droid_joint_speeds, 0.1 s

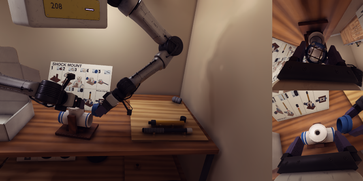R joints -39 15 -30 124 41 -84 85, 24 -21 179, -41 65 -65, 85 53 0, 93. L joints 42 40 -122 114 56 -24 -77, 101 89 124, -40 -56 -72, 50 -79 34, 66. Torso joints 734. Base. Camera 657 -336 539, -58 71 -39, 76 65 6

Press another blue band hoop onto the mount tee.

[0.00, -0.01, -0.02, -0.04, -0.02, 0.03, -0.02, 0.01, 0.01, 0.01, 0.00, 0.00, 0.00, 0.00, 0.00, 0.40, 0.000, 0.000, 0.000, 0.00]
